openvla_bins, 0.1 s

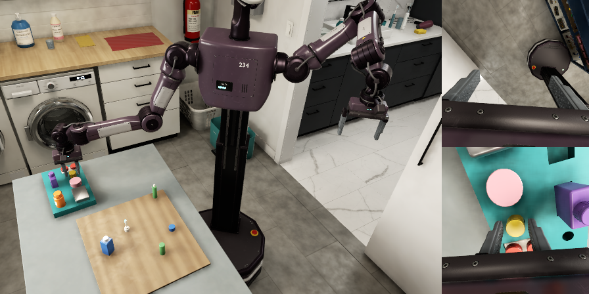R -655 111 1521, -5 80 60, -93 18 -33, 39. L 462 -46 1160, -5 80 60, -99 -14 10, 110. Base. Camera 1085, 5 -80 -60

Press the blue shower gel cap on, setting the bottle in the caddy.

131 124 121 128 128 128 90 128 128 128 128 128 128 255 128 128 128
